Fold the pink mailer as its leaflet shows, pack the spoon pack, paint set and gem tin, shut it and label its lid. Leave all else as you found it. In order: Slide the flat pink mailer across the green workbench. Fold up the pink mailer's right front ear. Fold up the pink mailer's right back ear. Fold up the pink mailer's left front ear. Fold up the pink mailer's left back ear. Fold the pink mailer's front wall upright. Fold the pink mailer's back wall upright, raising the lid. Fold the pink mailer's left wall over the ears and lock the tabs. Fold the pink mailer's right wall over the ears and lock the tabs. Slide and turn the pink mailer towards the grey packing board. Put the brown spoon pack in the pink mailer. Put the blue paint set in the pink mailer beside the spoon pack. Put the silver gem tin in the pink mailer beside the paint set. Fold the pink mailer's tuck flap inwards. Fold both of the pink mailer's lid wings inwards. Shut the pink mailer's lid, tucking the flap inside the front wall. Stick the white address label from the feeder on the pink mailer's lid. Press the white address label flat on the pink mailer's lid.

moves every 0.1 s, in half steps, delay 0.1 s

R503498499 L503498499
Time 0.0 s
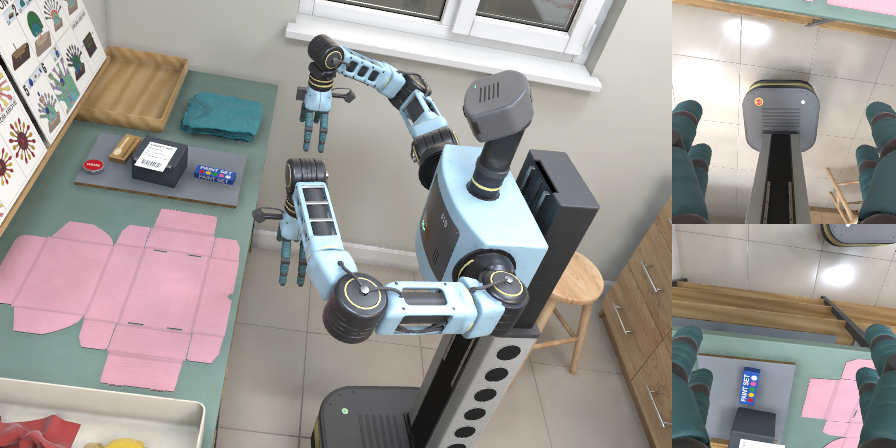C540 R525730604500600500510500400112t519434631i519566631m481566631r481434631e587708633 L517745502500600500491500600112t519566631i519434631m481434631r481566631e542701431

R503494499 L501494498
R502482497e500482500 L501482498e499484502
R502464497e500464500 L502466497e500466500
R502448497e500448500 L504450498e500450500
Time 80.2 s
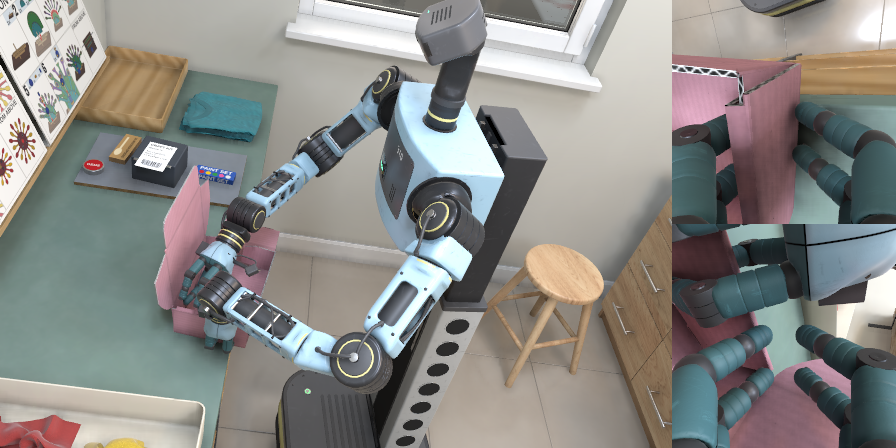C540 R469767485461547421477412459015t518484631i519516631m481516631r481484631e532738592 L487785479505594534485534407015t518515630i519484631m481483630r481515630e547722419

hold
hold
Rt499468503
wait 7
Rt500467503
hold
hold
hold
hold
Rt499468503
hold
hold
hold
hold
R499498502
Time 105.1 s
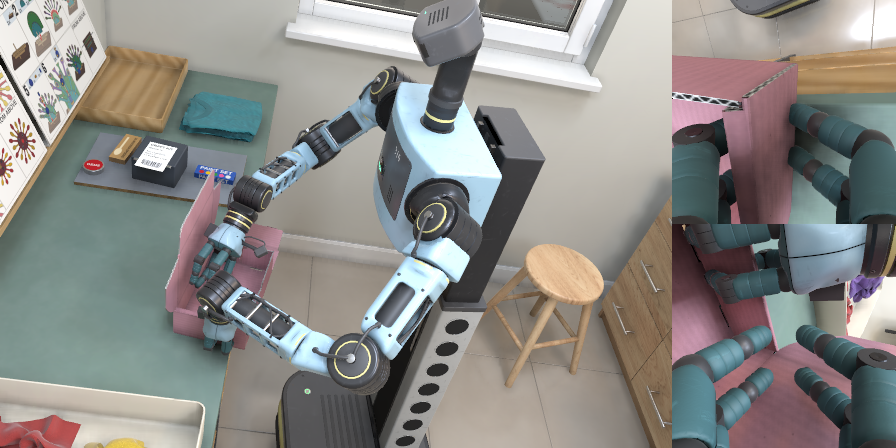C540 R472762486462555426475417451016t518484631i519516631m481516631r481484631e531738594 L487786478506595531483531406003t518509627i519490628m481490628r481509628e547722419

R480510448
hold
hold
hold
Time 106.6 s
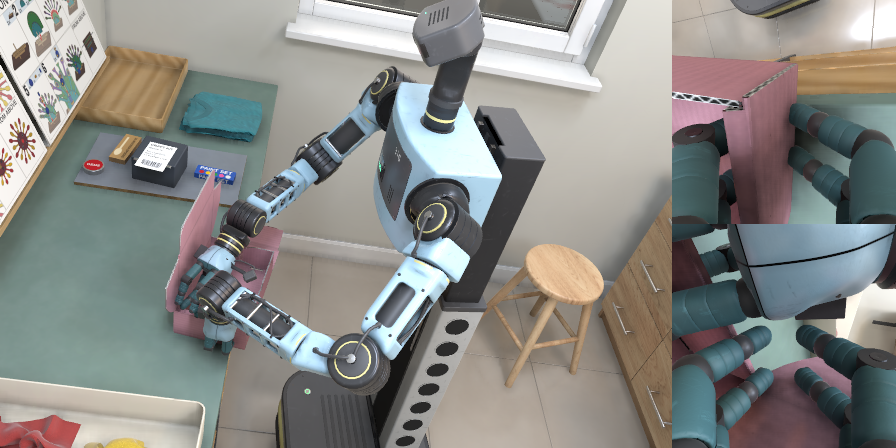C540 R468766479458550424476413457015t518485630i519516631m481516631r481485631e532739586 L487786478506595531483531406003t518509627i519490628m481490628r481509628e547722419

R503526507t500499501
R501520505t500494503
Rt500491504r500493503
Rt500488504r500491503
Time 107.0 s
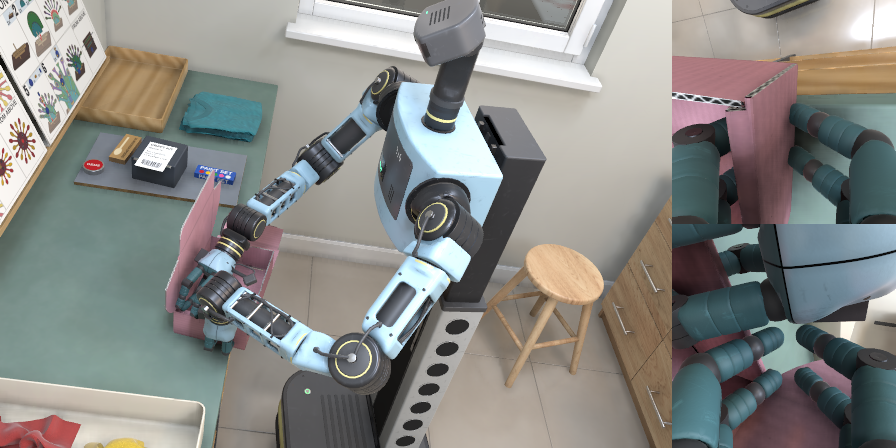C540 R469768480458550424475413457007t518493628i519516631m481516631r481491629e532740587 L487786478505595531483531406003t518509628i519490628m481490628r481509628e547722419

Rt500486505r500489504
Rt500484505r500487504
Rt500482505r500486504
Rt500481505r500485504 Lt500483491i500532477m500534474r500468476
Rt500480505r500485504 Lt500488495i500526484m500527482r500474483
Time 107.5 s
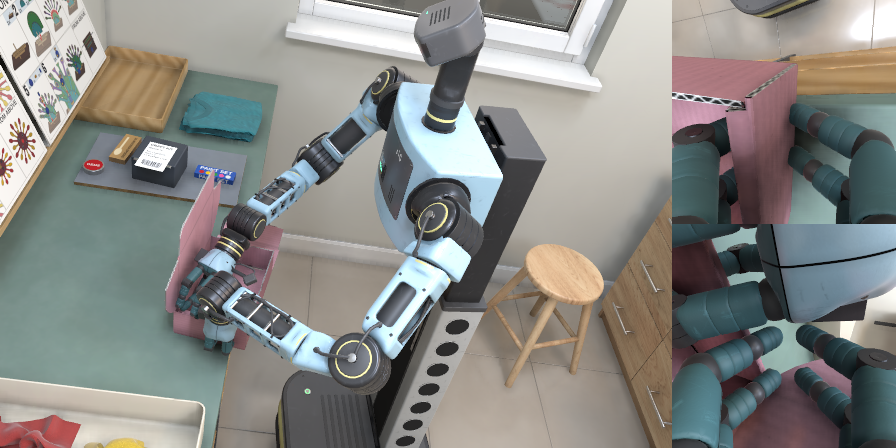C540 R469768480458550424475413457009t518491629i519516631m481516631r481489629e532739587 L487786478505595531483531406003t518509628i519490628m481490628r481509628e547722419

Rt500479505r500484504 Lt500494499i500518491m500520489r500482490
Rt500479504r500484504 Lt500497500i500513494m500516492r500486493
Rt500478504r500483504 Lt500498500i500510495m500512493r500489494
Rt500478504r500483504 Lt500499500i500507497m500510495r500491496
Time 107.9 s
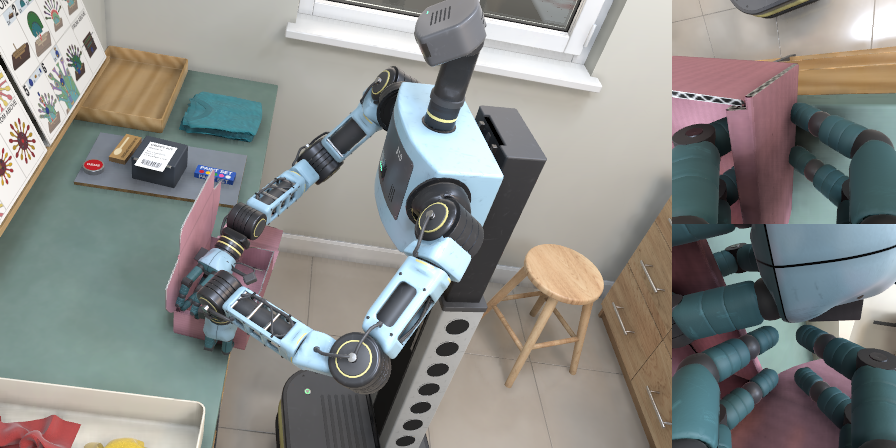C540 R469767480458549424475413457012t518488630i519516631m481516631r481487630e532739587 L487786478506595530483531406005t518511629i519490629m481490629r481511628e547722419

Rt500478504r500483504 Lt500499500i500506498m500508496r500492497
Rt500478504r500483504 Lt500500501i500504498m500507496r500493497
Rt500478504r500483504 L500498500500500500500i500504498m500506497r500494498
Rt501477504r500483504 Li500503498m500505497r500495498
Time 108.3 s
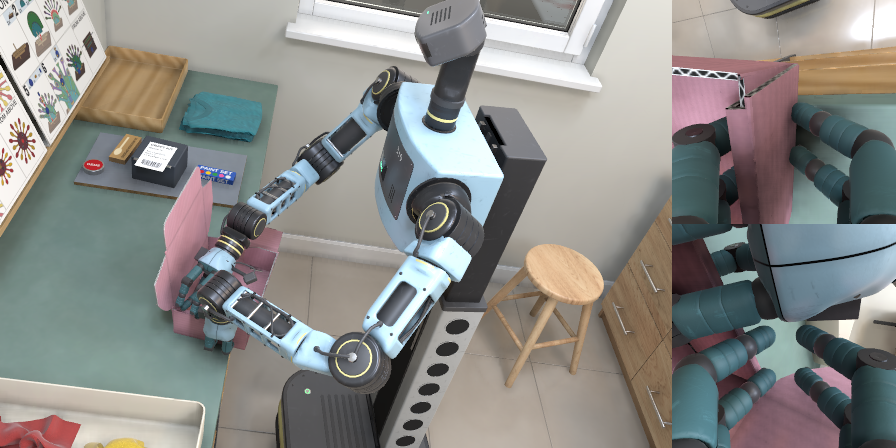C540 R469767480458549424475413457014t518486631i519516631m481516631r481485631e532739587 L487786478506595530483531406007t518513630i519489629m481489629r481511628e547722419

Rr500483504 Lt500499499
Li500502499m500505498r500496498
Rt500477503r500483503 L500500500m500504498
hold
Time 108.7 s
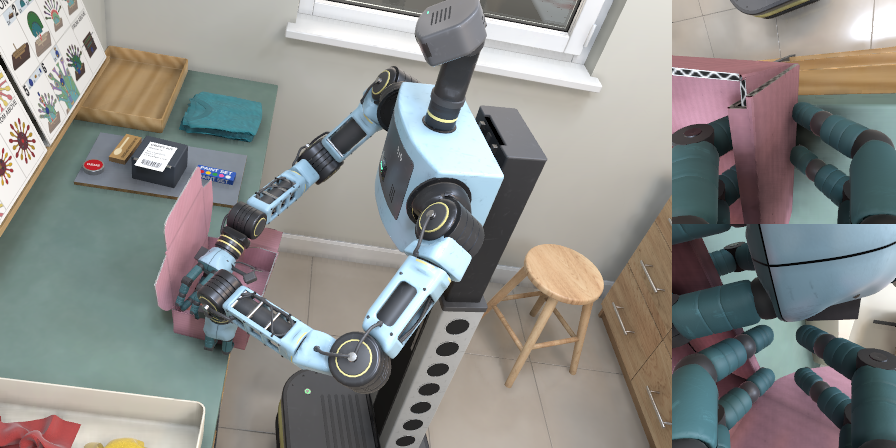C540 R469767480458549424475413457015t519485631i519516631m481516631r481485631e532739587 L487786478506595530483531406008t518513630i519489629m481489629r481512629e547722419

Rr500483503 Lt500499500
Li500502499r500496499
hold
Li500501499m500503499r500497499
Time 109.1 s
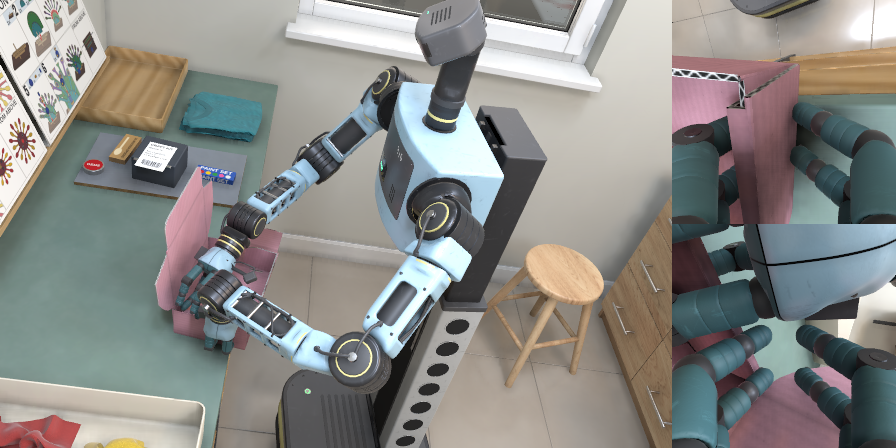C540 R469767480458550424475413457016t519484631i519516631m481516631r481484631e532739587 L487786478505595530483531406008t518513630i519489629m481489629r481512629e547722419

Lt500499500i500501500m500501500r500499500
Lt500501500i500499500m500499500r500501500
Rt500478502
R500522500t500475501i500503500m500504500r500480502
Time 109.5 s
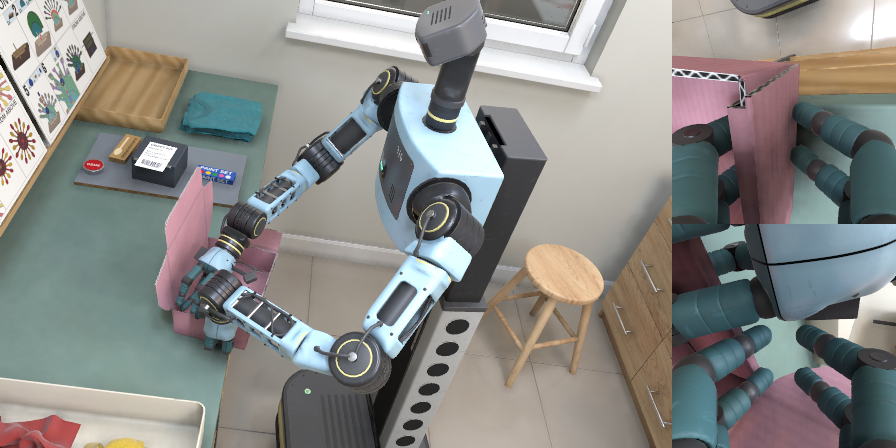C540 R469767480458550424475413457016t519484631i519516631m481516631r481483631e532739587 L488786478505595530483531406010t518514630i519487629m481488629r481513629e547722419

R500510500t501474501
R502496501m500503500r500480502
R503482507
R509470517502498501500t500475499i500506500m500506500r500479501 Lr500498500
